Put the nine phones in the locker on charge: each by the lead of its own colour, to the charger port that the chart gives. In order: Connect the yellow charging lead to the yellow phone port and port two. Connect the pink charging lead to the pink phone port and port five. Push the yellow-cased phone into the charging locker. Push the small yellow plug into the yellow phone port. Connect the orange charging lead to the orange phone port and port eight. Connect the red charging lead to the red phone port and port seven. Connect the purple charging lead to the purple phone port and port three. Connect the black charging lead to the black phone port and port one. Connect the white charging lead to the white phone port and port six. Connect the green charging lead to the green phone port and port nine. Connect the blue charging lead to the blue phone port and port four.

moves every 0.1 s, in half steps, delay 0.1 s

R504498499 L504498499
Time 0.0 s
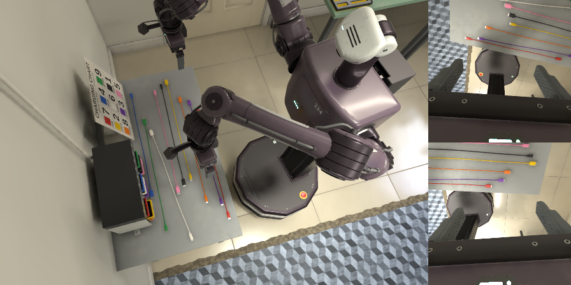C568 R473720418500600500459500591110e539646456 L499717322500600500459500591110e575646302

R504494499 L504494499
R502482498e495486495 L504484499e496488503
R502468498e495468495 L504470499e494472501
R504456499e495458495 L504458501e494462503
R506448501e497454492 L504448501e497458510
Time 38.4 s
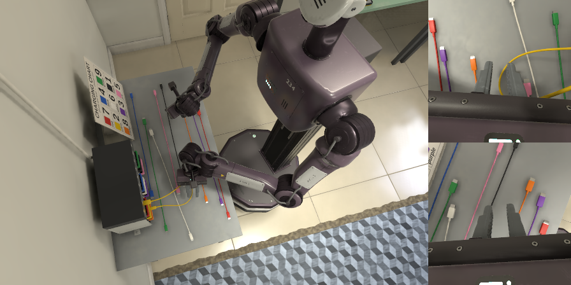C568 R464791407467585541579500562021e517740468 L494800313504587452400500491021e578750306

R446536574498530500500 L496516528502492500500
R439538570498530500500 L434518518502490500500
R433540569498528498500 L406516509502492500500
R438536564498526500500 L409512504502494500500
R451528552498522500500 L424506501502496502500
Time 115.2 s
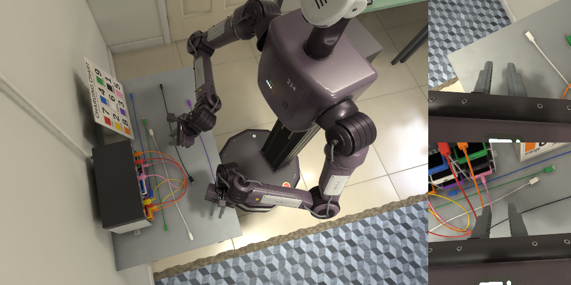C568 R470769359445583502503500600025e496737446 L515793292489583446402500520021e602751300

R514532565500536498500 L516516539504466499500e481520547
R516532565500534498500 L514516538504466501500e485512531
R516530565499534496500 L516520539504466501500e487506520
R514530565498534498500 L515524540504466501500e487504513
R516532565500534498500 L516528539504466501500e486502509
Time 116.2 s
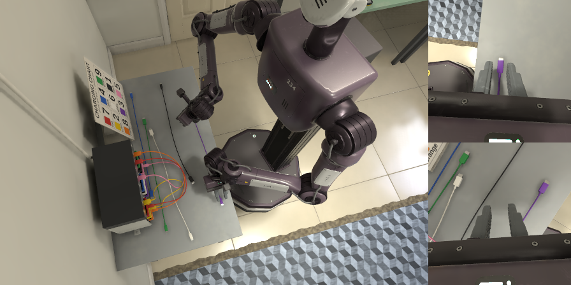C568 R476786393460586531562500579025e499732462 L521805309516586453405500468021e597754309

R516532563498534498500
R514536563498534498500
R514538565498534500500
R514542565498534500500
R514544563498534500500
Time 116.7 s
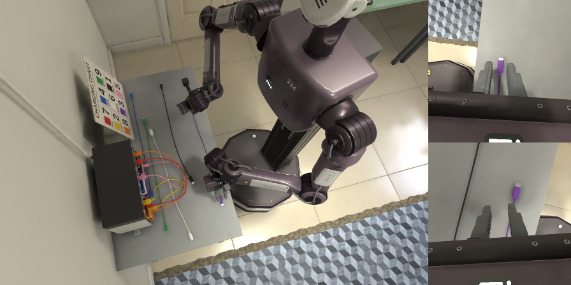C568 R480798413475588541586500551025e508732471 L521805309516587453405500468021e597754309

R516542557498530500500
R512536546498524500500
R508522527500514500500
hold
hold
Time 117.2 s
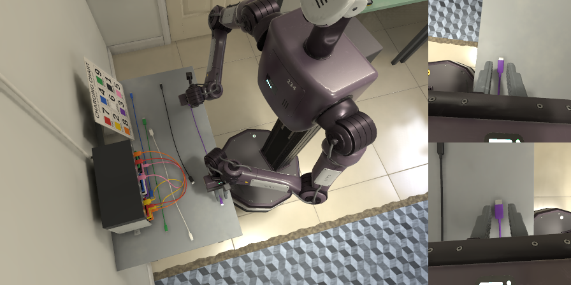C568 R482806423484588544594500535025e515735474 L521805309516587453405500468021e597754309

hold
hold
hold
R503498497 L502500498
R503498495 L505500497
R503498497500502500500
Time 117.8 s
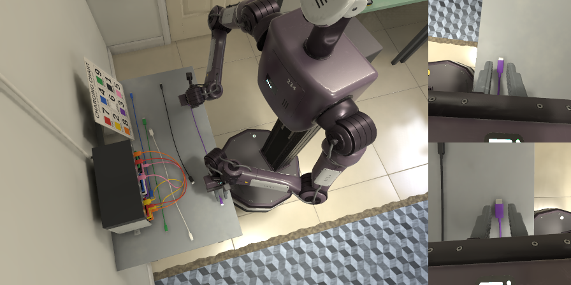C568 R482806423483588544594500535025e515735473 L521805308516587453405500468021e597754309

hold
R502498498500500500500
hold
R500506500 L500504500494500499500
R500520500500502500500 L500510498482500496500
R500526500500504500500 L500516498475500492500e459488472
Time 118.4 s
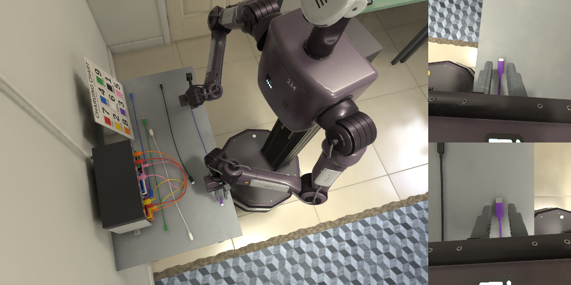C568 R482806422484588544594500535025e515735473 L521805308516586451405500468021e596754309

R500526500 L499518496474498490500e451486474
R502522500 L499520496477498493500e455488483
R502516498 L500522498484500496500e467490490
R502508500 L502522500492500498500e479494495
R504504499 L504514501496500499500e487498501
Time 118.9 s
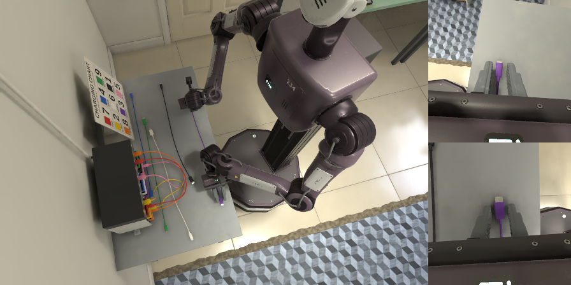C568 R482813422485588544594500533025e519740470 L520812307523571434405500467021e584750303

L502506498
R502500498
hold
hold
R502498500500500500475 L502500500500500500479
hold
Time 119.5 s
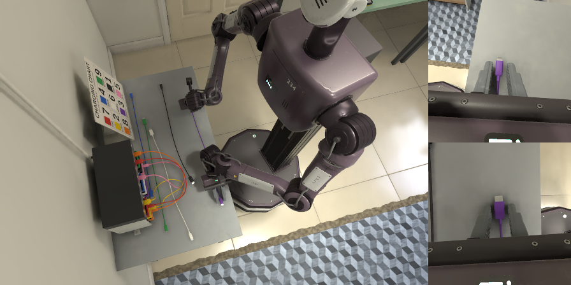C568 R482814422485588544594500533025e520740469 L520813307523571433405500467021e584750303

hold
hold
hold
hold
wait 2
R503484497 L501474504510502502500
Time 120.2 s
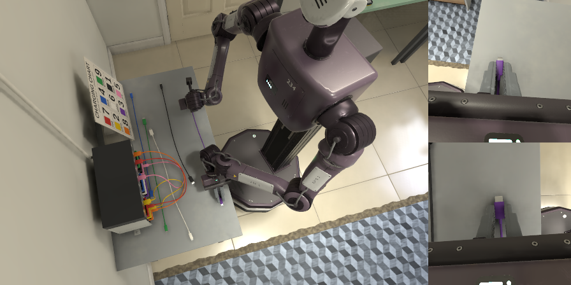C568 R482814422485588544594500533014e520740470 L520813308523571433405500467010e584750303

R503468495 L500452510519504506500
R502460490500498500500 L496456516515514506500
R503460488500494500500 L492474519506528501500
R499464485500488500500 L487488520502534500500
R497470485500484500500 L487494520500536500500
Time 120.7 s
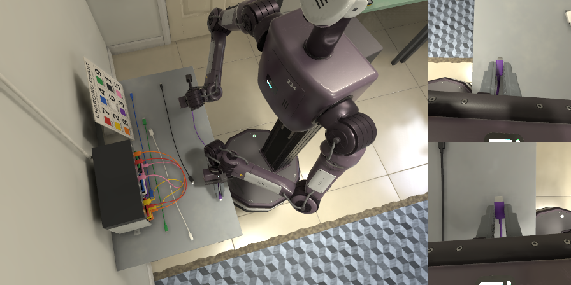C568 R482804420483588543593500538014e513735472 L518805312509578438401500485010e589750301

R497476485500482500500 L487496520498536500500
R500478484498482500500 L487496520496536501500
R500478484498482500500e487490501 L490498518496536501500
R497480485500482500500 L489498520498536500500
R495480485500482500500 L487498520498536500500
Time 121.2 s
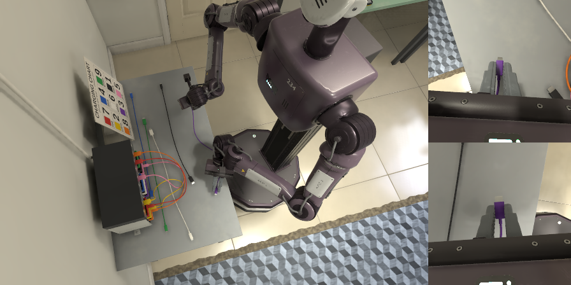C568 R481799416476589539585500553014e510732474 L514804318487576436402500520010e586746294

R497480485498482500500 L487496520498536502500
R497478485498482500500 L489496520500536502500
R499478485500482500500 L489498520498536502500
R500478484500480500500 L487498520498536502500
R497480485498482500500 L487496520498536502500
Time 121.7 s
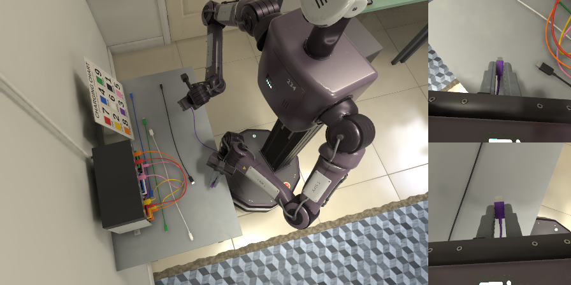C568 R479793411470589533574500567014e509729475 L510803323464574443415500553010e579739286

R497480485498482500500 L487496520500536502500
R497480485500482500500 L487496520500536502500
R497478485500482500500 L489496520498536502500
R497478485500482500500 L487498522498536502500
R497480485500482500500 L481500520500536502500e431426486
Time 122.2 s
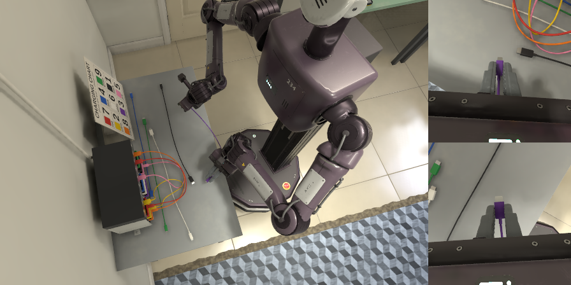C568 R478788407465590527561500579014e508728476 L506803329445572457439500579010e564725280

R497480485498482500500 L472500516500536502500e430418494
R499480485498482498500 L449504507500536502500e433418505
R499480485500482500500 L422510499500532500500e444432510
R498478483500480500500 L407510493500526500500e462454512
R498478483500480500500 L404508488502520500500e472470514
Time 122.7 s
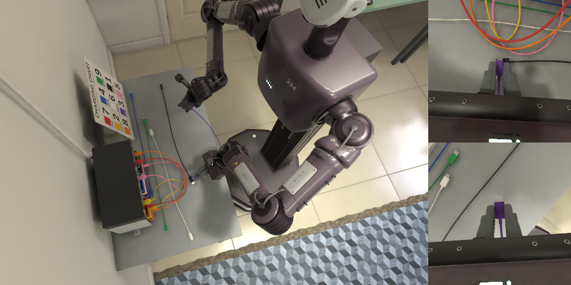C568 R477782403461590520546500589014e508728476 L488805330434571475465501594010e548706281

R500480484500482500500 L408506481502512500500e478482515
R497478485500482500500 L413502478500506500500e482492516
R497478485500482500500 L417498479500504500500e483498519
R501482488500484500500 L419496477e482502523
R500484490500488500500 L429498478e484504523
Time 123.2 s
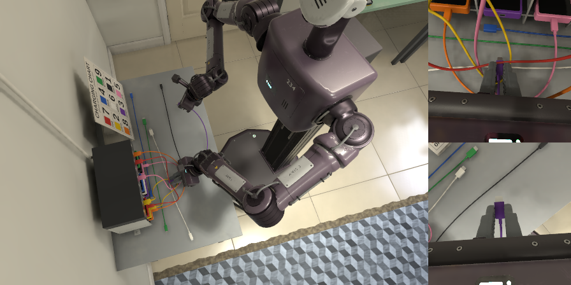C568 R476777399459590513530500595014e508728476 L464806324432571480472500596010e543704286

R500488492500490498500 L437498479e484506525
R502492492500492498500 L449498482
R503492495500494500500 L461498489
R503494497 L481498494
hold
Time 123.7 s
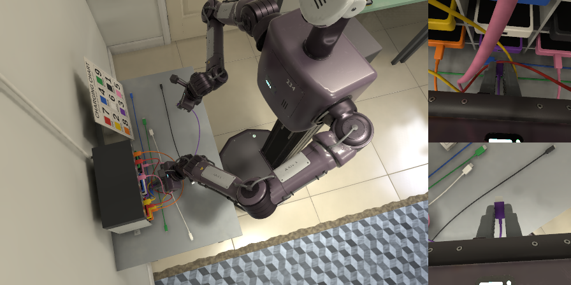C568 R475775398459591510523500597014e509729476 L451806320432571480472500596010e540706291

hold
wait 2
R502498498
L498496498
L495496497
L491496496
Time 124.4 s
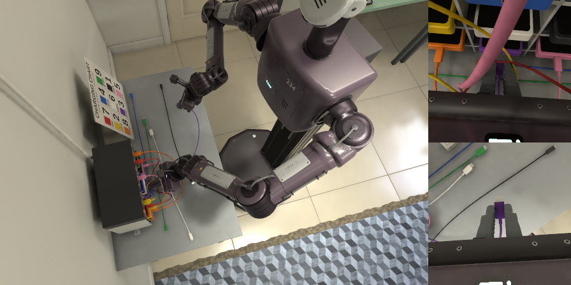C568 R475775398459591510523500597014e509729476 L450806320432571480472500596010e540706291

L491496496
L489496495
L485496494
L483496494
L479496493
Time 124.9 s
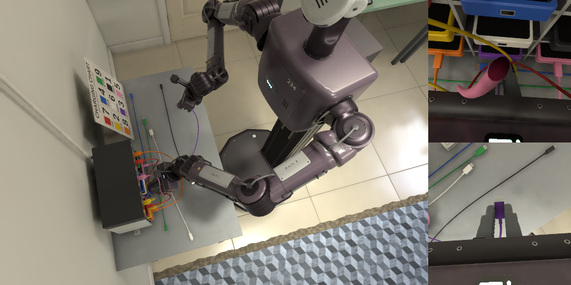C568 R476775398459591510523500597014e509729476 L448806319433572480472500596010e539706292

L479496491
hold
hold
L495496497
L502496498499498504511e498496502
hold
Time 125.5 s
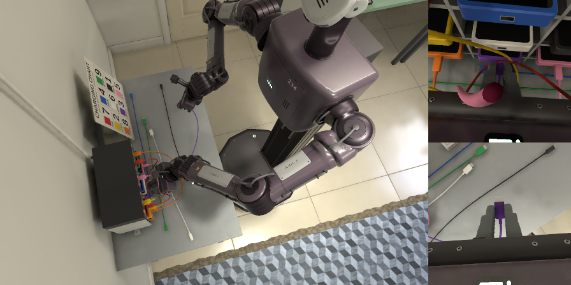C568 R475775398459591510523500597014e509729475 L447806319433572480472500596010e539707293

hold
L502496500
L504498501
hold
hold
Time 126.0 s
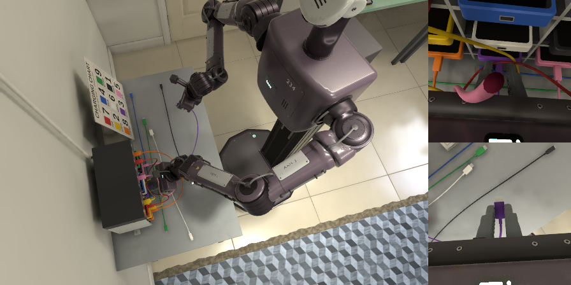C568 R475775398459591510523500597014e509729476 L447806319433571480471500596021e539706293

hold
L521482505
R504496493500498500500 L545468510
R508490465500494502500 L572472519e517478463
R511484435500488502500 L591484525e520486466
R511478414500484502500 L600492527e522490468
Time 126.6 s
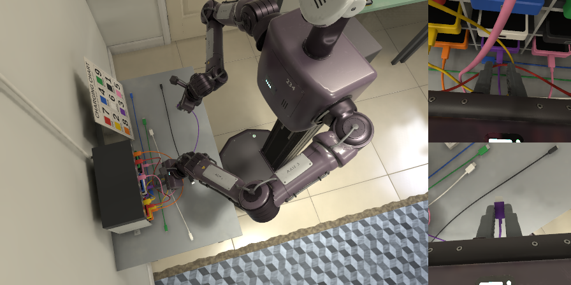C568 R476774393458590509520500598014e506731471 L458801323432571480472500596021e543702285

R512476402500482500500 L605496526e523498472
R513476398500482502500 L606498529e519502478
R513476398500482502500 L606496529e519504482
R513476400500482502500 L607494516500496500500e521504482
R513478400500482502500 L609494500500492500500
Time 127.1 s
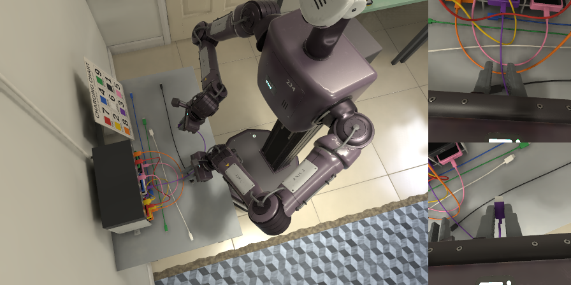C568 R478768369456590503505499600014e500738453 L484799330432571480472500596021e548701279

R507480399498482502500 L599490471500486498500
R503482398498482502500 L582488439501480496500
R497484397500482502500 L561486411503474495500e569484448
R491488397500482502500 L544484399503470495500
R484492400498482502500 L529484394503470495500
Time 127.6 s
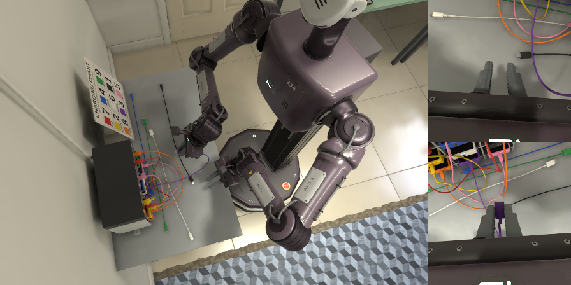C568 R479763337455589495487499599014e499743422 L509796316439573469454499589021e565698265

R481492403498482502500 L521484392503472495500e611500456
R474494408498484502500 L517484391501472494500e605504464
R464496416498486502500 L517484391501472494500e585500478
R450502439498490502500 L514482392503472495500e569494487
R437504461 L514484394503470495500e551492491
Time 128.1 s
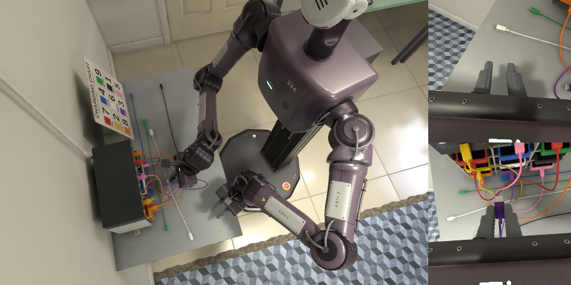C568 R473762313455589488473499596014e504742405 L514792288452577458434500575021e587698258

R432508476 L514482394503470497500e538486494
R436512485 L515482399505472497500e532482495
R448516492 L511486416503478497500
R464516496500500502500 L510488441502484498500
R479510501 L507492471500490498500
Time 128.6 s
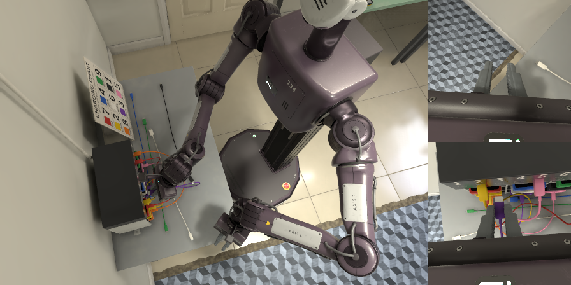C568 R456766304456589487472500596014e506738395 L518788259468581451416500555021e600694256

L502496492
hold
hold
hold
hold
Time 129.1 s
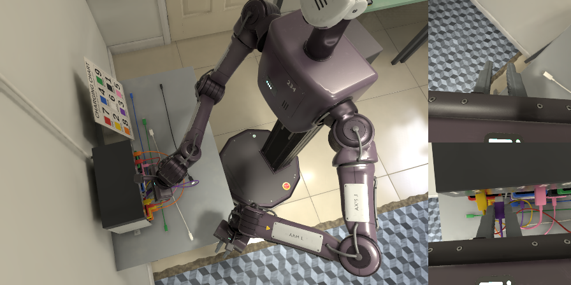C568 R454767304455588487472500596014e506738396 L519788256470581450415500552021e600694256

R501498504 L501498504
R499498506
hold
L499498504
R501498504
hold
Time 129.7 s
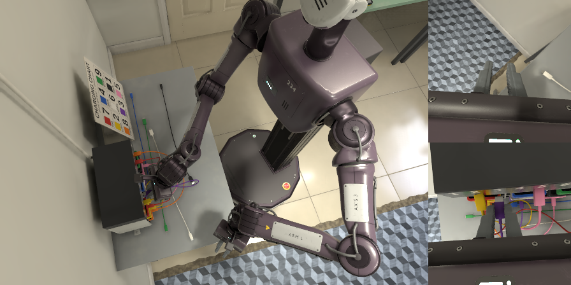C568 R454767305455588487472500596014e506739396 L518788256470581450415500552021e599694256

hold
R498498502
R494498501
R490498500
R486500499
R482498498
